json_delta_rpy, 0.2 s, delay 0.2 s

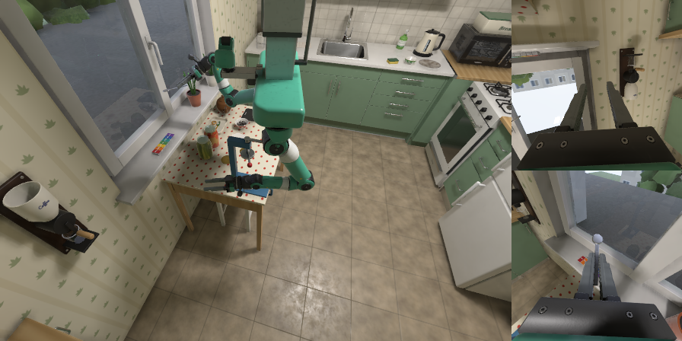R 544 -268 537, 80 38 -47, 42 -91 -2, 8. L 318 228 285, 99 8 -10, -8 100 0, 38. Base. Camera 28 905 1174, 5 -66 -75, -100 -7 0

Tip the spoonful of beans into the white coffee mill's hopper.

{"right": {"position": {"x": -34.5, "y": -38.1, "z": -44.0}, "rotation": {"roll": -0.6, "pitch": 2.2, "yaw": -5.5}, "grip": 0.00}}
